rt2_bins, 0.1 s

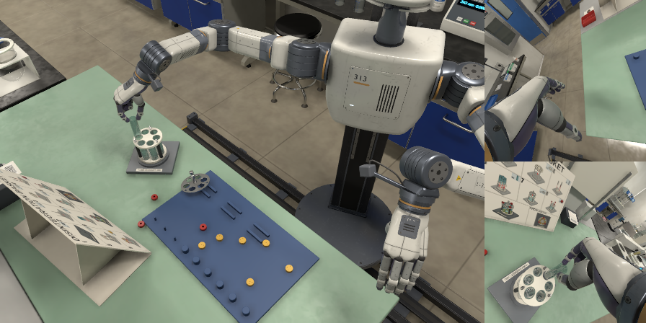R 346 -702 192, 3 -8 -100, 64 -77 8, 10, tips 15 29 124, 15 63 126, 7 45 63, -10 43 56, -22 42 51. L 608 112 230, 0 0 -100, -100 0 0, 96, tips 15 12 123, 21 -106 124, 4 -106 125, -13 -107 122, -28 -104 102. Base. Camera 1084 14 1008, -61 -28 -74, -37 93 -6

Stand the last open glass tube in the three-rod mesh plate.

0 128 127 128 128 128 128 255 128 128 128 128 128 128 128 128 128 128 128 128 128 128 128 128 128 128 128 128 128 0 128 128 128 128 128 128 128 128 128 128 128 128 128 128 128 128 128 128
